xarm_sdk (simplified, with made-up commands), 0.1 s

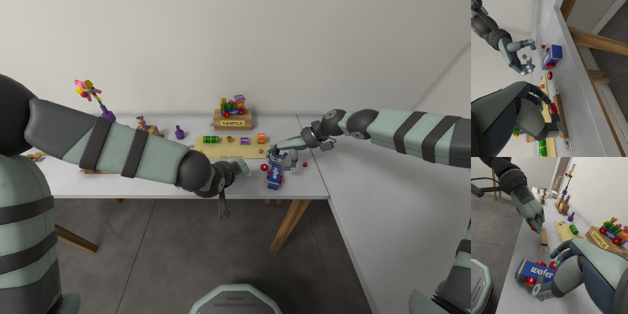R 479 -136 54, -41 25 -88, 50 87 2, 24, tips 14 14 91, 13 64 92, 5 36 63, -8 34 55. L 462 4 35, 46 21 -86, -54 84 -8, 13, tips 14 -21 91, 15 -56 92, 6 -37 54, -8 -35 49. Base. Head 0 47. Camera 134 -2 474, 68 0 -73, 0 -100 0
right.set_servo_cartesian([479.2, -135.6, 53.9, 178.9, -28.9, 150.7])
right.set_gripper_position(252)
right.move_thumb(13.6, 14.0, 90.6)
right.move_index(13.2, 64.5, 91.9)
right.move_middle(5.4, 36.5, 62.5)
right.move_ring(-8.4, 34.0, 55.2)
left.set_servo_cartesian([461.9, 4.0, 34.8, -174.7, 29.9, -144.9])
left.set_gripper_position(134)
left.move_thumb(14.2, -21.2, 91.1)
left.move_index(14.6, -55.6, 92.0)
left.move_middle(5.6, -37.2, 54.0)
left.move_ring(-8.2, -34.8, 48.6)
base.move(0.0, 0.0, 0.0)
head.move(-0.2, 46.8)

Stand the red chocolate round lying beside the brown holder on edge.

right.set_servo_cartesian([479.4, -136.2, 53.8, 178.3, -29.6, 140.8])
right.set_gripper_position(257)
right.move_thumb(13.6, 13.6, 90.7)
right.move_index(13.1, 64.7, 92.0)
right.move_middle(5.5, 36.5, 62.7)
left.set_servo_cartesian([465.1, 19.8, 37.9, -171.0, 22.0, -138.9])
left.set_gripper_position(0)
left.move_thumb(14.2, -25.6, 89.1)
left.move_index(15.3, -50.5, 89.9)
left.move_middle(5.6, -37.2, 54.1)
left.move_ring(-8.2, -34.4, 48.7)
